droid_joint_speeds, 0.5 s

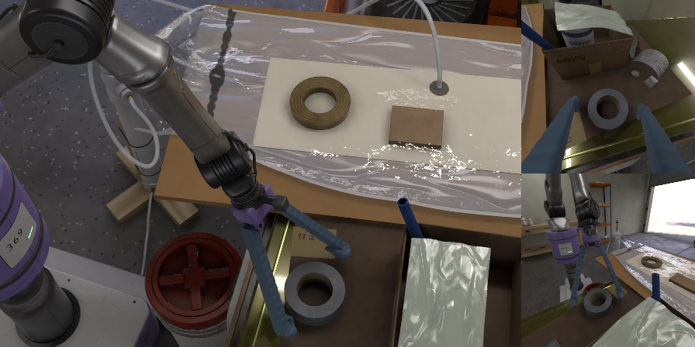R joints -14 44 117 -115 15 -39, 817 96 70, 47 -13 -87, -26 -97 0, 190. Torso joints 207. Camera 1033 -527 1658, -23 46 -85, 94 34 -7

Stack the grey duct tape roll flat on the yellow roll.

[0.00, 0.00, -0.01, 0.03, 0.00, -0.03, 0.21, 0.000]
